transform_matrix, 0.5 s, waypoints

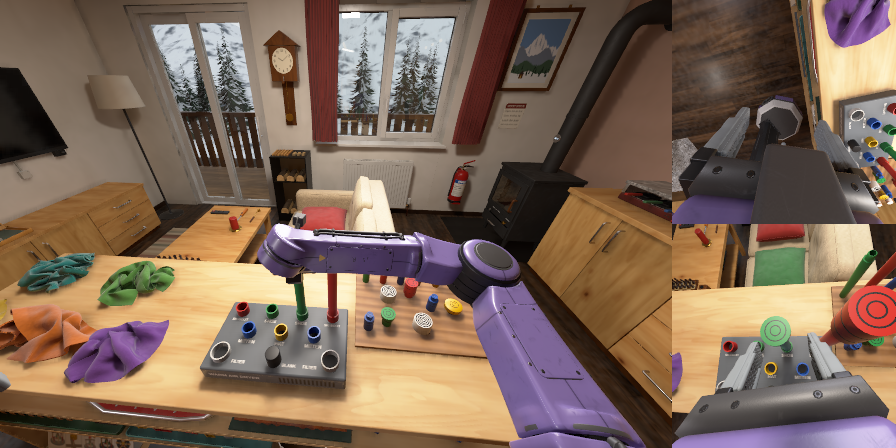R 574 -40 299, 60 -11 -79, -18 -98 0, 64. L 381 465 330, 0 0 -100, 72 -69 0, 94. Base. Camera 137 -22 711, 81 -22 -54, -26 -97 0
right matrix: 0.781 -0.177 0.599 0.574 -0.139 -0.984 -0.109 -0.040 0.608 0.002 -0.794 0.299; gripper: 0.064
left matrix: 0.690 0.724 -0.002 0.381 0.724 -0.690 0.001 0.465 -0.001 -0.003 -1.000 0.330; gripper: 0.094
base: 0.000 0.000 0.000

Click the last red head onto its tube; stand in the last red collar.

right matrix: 0.706 -0.313 0.635 0.507 -0.233 -0.950 -0.208 -0.136 0.668 -0.001 -0.744 0.249
left matrix: 0.690 0.724 -0.002 0.380 0.724 -0.690 0.002 0.465 0.000 -0.003 -1.000 0.330
